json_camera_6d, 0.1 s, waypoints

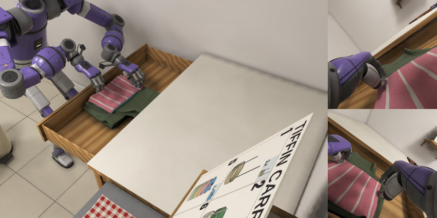R -309 -105 1448, 17 79 59, 81 23 -54, 25, tips 15 27 124, 21 67 125, 4 67 126, -13 67 122. L -135 -123 1571, 41 82 40, -72 2 70, 10, tips 15 -35 124, 21 -59 126, 4 -59 125, -13 -60 122. Base. Camera 1744, -3 -73 -68
{"right": {"position": [-0.309, -0.105, 1.448], "rotation": [0.564, -0.574, 0.594, 0.807, 0.231, -0.544], "gripper": 0.025, "thumb": [0.015, 0.027, 0.124], "index": [0.021, 0.067, 0.125], "middle": [0.004, 0.067, 0.126], "ring": [-0.013, 0.067, 0.122]}, "left": {"position": [-0.135, -0.123, 1.571], "rotation": [-0.565, 0.571, -0.596, -0.717, 0.018, 0.697], "gripper": 0.010, "thumb": [0.015, -0.035, 0.124], "index": [0.021, -0.059, 0.126], "middle": [0.004, -0.059, 0.125], "ring": [-0.013, -0.060, 0.122]}, "base": [0.000, 0.000, 0.000]}

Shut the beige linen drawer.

{"right": {"position": [-0.313, -0.104, 1.450], "rotation": [0.564, -0.574, 0.594, 0.785, 0.150, -0.601], "gripper": 0.020, "thumb": [0.015, 0.030, 0.124], "index": [0.021, 0.064, 0.125], "middle": [0.004, 0.066, 0.126], "ring": [-0.013, 0.066, 0.122]}, "left": {"position": [-0.135, -0.133, 1.561], "rotation": [-0.564, 0.571, -0.596, -0.719, 0.014, 0.695], "gripper": 0.010, "thumb": [0.015, -0.035, 0.124], "index": [0.021, -0.059, 0.125], "middle": [0.004, -0.059, 0.125], "ring": [-0.013, -0.060, 0.122]}, "base": [0.000, 0.000, 0.000]}
